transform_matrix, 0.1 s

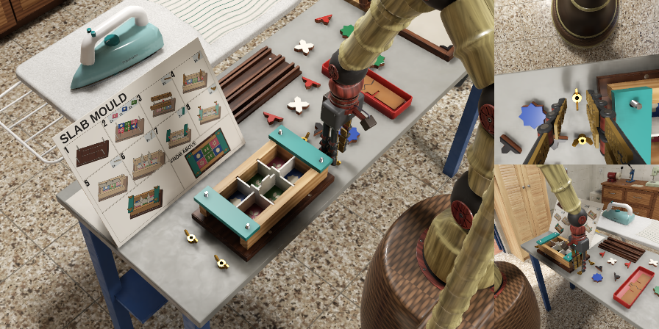R 439 -122 891, 0 0 -100, 7 100 0, 34. Base. Camera -156 816 2207, 43 -45 -78, -73 -69 0
matrix: -0.997 0.074 0.003 0.439 0.074 0.997 0.000 -0.122 -0.003 0.000 -1.000 0.891; gripper: 0.034
base: 0.000 0.000 0.000

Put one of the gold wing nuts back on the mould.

matrix: -0.997 0.074 0.004 0.438 0.074 0.997 0.000 -0.122 -0.004 0.001 -1.000 0.879; gripper: 0.031
